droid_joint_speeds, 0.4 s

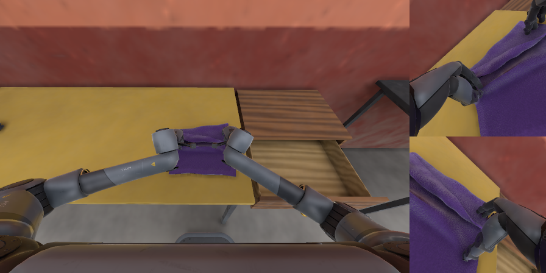R joints 17 33 -48 105 -1 -67 59, 554 -108 209, 8 -1 -100, 100 3 8, 96, tips 17 -11 122, 29 101 125, 6 101 124, -17 102 121. L joints 29 50 -63 117 11 -73 78, 514 115 232, -1 0 -100, -100 -4 1, 0, tips 17 -43 121, 25 -58 124, 6 -59 124, -13 -55 121. Torso joints 686. Base. Head 0 53. Camera 124 0 822, 61 0 -80, 0 -100 0

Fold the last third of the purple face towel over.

[0.03, -0.01, 0.00, -0.04, 0.03, 0.01, -0.02, 0.00, 0.002, -0.001, -0.002, 0.001, 0.011, -0.003, 0.000, 0.014, 0.000, -0.001, 0.012, 0.000, 0.00, 0.00, 0.00, 0.00, 0.00, 0.00, 0.00, 1.00, 0.000, 0.000, 0.000, 0.000, 0.000, 0.000, 0.000, 0.000, 0.000, 0.000, 0.000, 0.000, 0.000, 0.000, 0.000, 0.000, 0.00, 0.00]
